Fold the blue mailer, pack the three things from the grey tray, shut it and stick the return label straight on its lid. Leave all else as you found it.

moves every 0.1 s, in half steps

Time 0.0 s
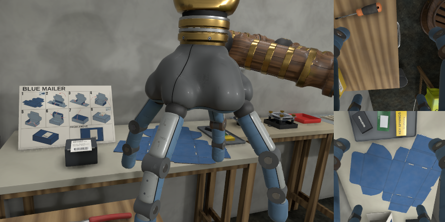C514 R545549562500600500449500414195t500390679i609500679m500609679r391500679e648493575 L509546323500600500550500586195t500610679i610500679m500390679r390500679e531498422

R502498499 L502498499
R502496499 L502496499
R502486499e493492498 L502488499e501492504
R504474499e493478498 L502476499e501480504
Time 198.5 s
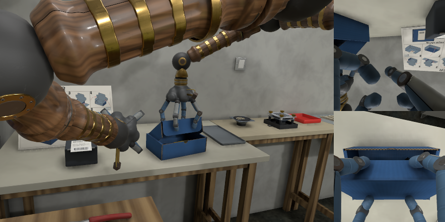C514 R516585516503600494403505526111t500435679i565500678m500566679r435500679e606465519 L458580466491530595432568472015t500500679i534500632m500466632r466500632e458509308

Rt500502500 L456504478502478471500e518516479
Rm502496500r504497500 L458506479502478470500e513512484
L458506479502480470500e510506488
L456504478502480471500e507500489
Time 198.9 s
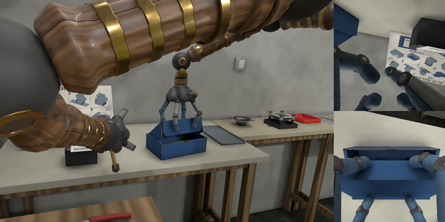C514 R516585516503600494403505526110t500435679i565500679m500565679r435500679e606465519 L448581461483532593455582464015t500500679i534500632m500466632r466500632e461511303

L456504478502478471500e504498492
Rm502496500 L458504479500478470500e500494496
L456504478500480470500e497488497
L456504478502480470500e494486500
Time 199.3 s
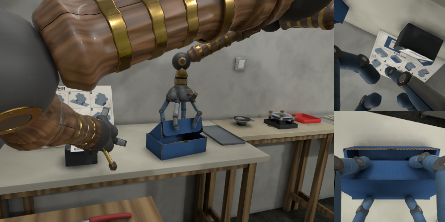C514 R516585516503600494403505526110t500435679i565500679m500565679r435500679e606465519 L437583456476536590481589459015t500500679i534500632m500466632r466500632e462510300

L456504480502478470500e492486503
L456504480500478472500e491482503
Ri496501500 L456504478500480472500e489480506
L461504480501482474500e489480506
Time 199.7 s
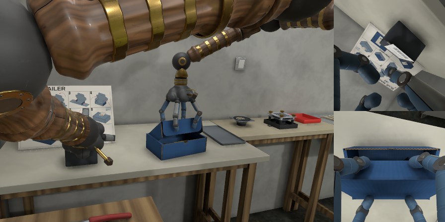C514 R516585516503600494403505526110t500435679i565500679m500565679r435500679e606465519 L427584452471541586508591460015t500500679i534500632m500466632r466500632e461506300

L479500489501488485500
hold
Rm503496499 L504498499500500500500
hold
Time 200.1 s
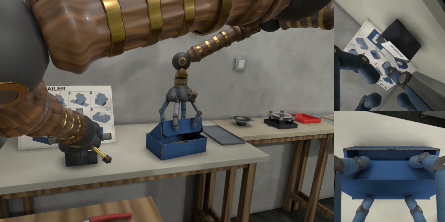C514 R516585516503600494403505526110t500435679i565500679m500565679r435500679e606465519 L425585451470542586514591460015t500500679i534500632m500466632r466500632e461504300

hold
Rt500502501 Lt500501500i501500501m500499501r499500501
Rm502496500 Lt500519507i510500519m500494515r490500519
Rt500502500i496501499r504498500 Lt500556513i544500542m500473539r456500542
Lt500582506i582500537m500442544r418500537
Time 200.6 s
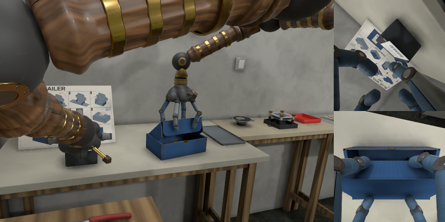C514 R516585516504600494403505526109t500435680i565500679m500565679r435500679e606465519 L425585451470542586514591460045t500523687i547500655m500458651r454500655e461504300

Lt500579495i591500509m500438529r408500509
Lt500556488i564500487r436501487
Li530500485m500477499
Lt500511495i512500492r486500490
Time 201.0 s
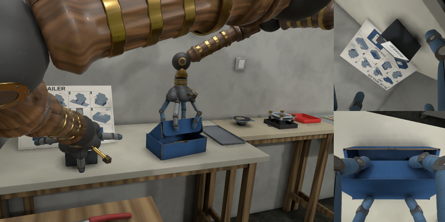C514 R516585516504600494403505526109t500435679i565500679m500565679r435500679e606465519 L425585451470542586514591460191t500607681i638500664m500396680r363500664e461504300

Lt500504498i508500494r492500494
Rt500502499 Lr494500496
R504502499500500500500m501496500 Lt500492500m500503500
R507508495505500502500 Lt500486500m500508500
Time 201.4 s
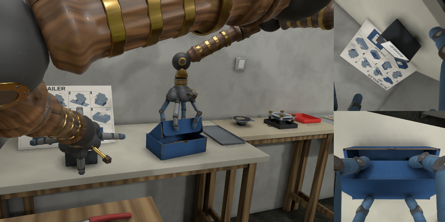C514 R516585516503600494403505526109t500435679i565500679m500565679r435500679e606465519 L425585451470542586514591460195t500608679i645500658m500392679r354500657e461504300

R510514492511500507500 Lm500511500
R511518490514500508500 Lt500492499m500510499
R511520490513500506500m501497500 Lt500495500m500510499
R511520490513500506500i497501500 Lt500495500m500510499
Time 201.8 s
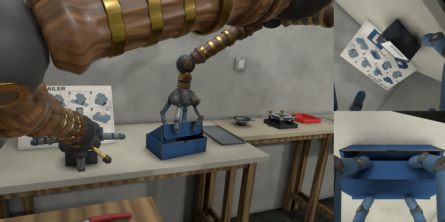C514 R517588514497600505403496526109t500435679i564500679m500564679r435500679e607461519 L425585451470542586514591460169t500594679i645500658m500406679r355500659e461504300

R511520490512500508500r503498499e498508501 Lt500495500m500512500
R510520488512500508500e507524506 Lt500494500m500512500
R510520488511500507500e509528507 Lt500493500m500513500
R508512493506500504500r504498500e501524504 Lt500492500m500512500
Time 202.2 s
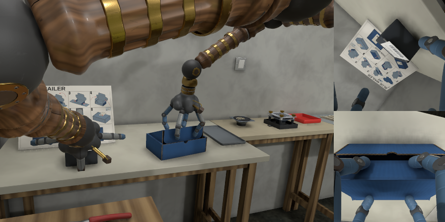C514 R518591513491598516404487525110t500435679i564500679m499565679r434501678e609462520 L425585451470542586514591460147t500587679i645500658m500420679r355500659e460504300

Rt500501500 Lt500492500m500512500
Rr505497500 Lt500492500m500512500
Rm502495500 Lt500492500m500512500
Rm503495500 Lt500492500m500512500
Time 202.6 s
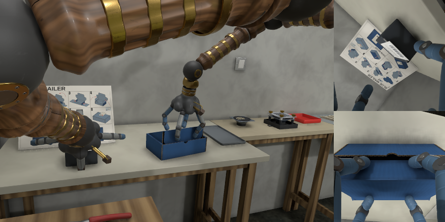C514 R518592513490598517404486525110t500435679i564500679m499566679r434501679e609463520 L425585451470542586514591460122t500576679i645500658m500435679r355500659e461504300

R506504498t500499500i500501499m503498500r503496500 Lt500492500m500512500
R507504495494500496500t500492501i507501500m503504501r496496501 Lt500489500m500512500
R508502493489500493500t500485500i514501500m503511500r490496501 Lt500488500m500512500
R507502491489500493500t500486500i514502500m504512500r488496501 Lt500488500m500512500
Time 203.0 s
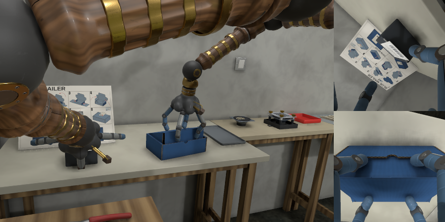C514 R518592512492599514404489525123t500427679i571500679m500570679r430500679e609464520 L425585451470542586514591460095t500563679i645500658m500449679r355500659e461504300

R508502493489500493500i511502500m503511500r489496500 Lt500488500m500512500
R507502491489500493500t500499500i503500500m502508500r492497500 Lt500488500m500512500
R510506492489500493500t500503500i499499500r495497499 Lt500488500m500512500
R508510493484500491500i497499500 Lt500488500m500505500
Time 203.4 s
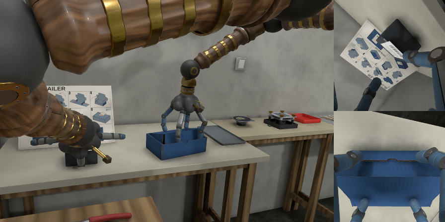C514 R520592510496600507403494525141t500420679i580501679m500582679r418499679e610466521 L425585451470542586514591460065t500548679i645500658m500463679r355500659e461504300

R504514494478500487500m502500500r500498500 Lt500488500m500505500
R503514497479500489500m502498500r502499500 Lt500488500
R503514497485500493500m502496500r504501500e485534495 Lt500496498m500510497r500500499
R503508497492500495500m501496500r505502500 Lt500499500m500501500r499500499
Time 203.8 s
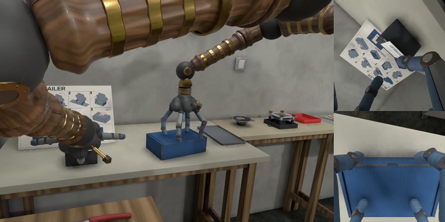C514 R520595510503600494404504526140t500422679i578500679m501582679r417497678e609473521 L425585451470542586514591460045t500534679i645500658m500469679r356500659e460504300

R505504496m500496500r506503501 Lt500498499m500502499
Rm501495501r505503501 Lt500490497i498500502m500509496r499500499
Rm501494501r506502501 Lt500498501i501500499m500498501r497500497
R504502499m500494501r506502501 L503500501t500499500i500501500m500502499r498500498
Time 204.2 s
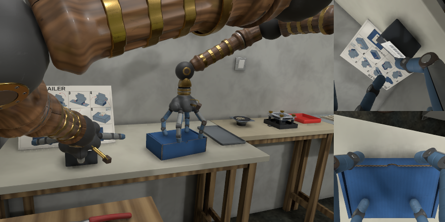C514 R520595509503600494404505526139t500422679i578500679m501581679r420499679e609473520 L425585451470542586514591460034t500529677i645500659m500475676r358500661e461504300

R503480501m500493501 L503508501t500503502i501500499m500493503r495500496
R501450504497504499500m500494500r505502500 L503516501
R497428520499516498500m499499500r500500499e504464500 L503520501
R492422535499528496500m499502500r498499500e499460496 L503520501i502500498r499500499
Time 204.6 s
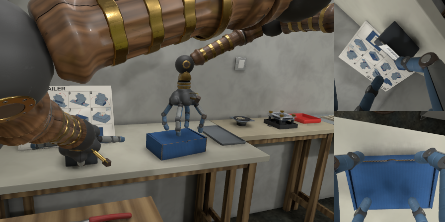C514 R520586511504600493405506531133t500422679i578500679m501575679r425501679e611468521 L425588451470542586514591460043t500532679i644500659m500469679r354500658e461508300

R486422543499534498500m499503500r497499500e494468496 L501520502
R487424545501536497500e496470495 L501520502
R488428547500538496500e488472492 L503522503i503500497
R489430545500536496500 L501520502
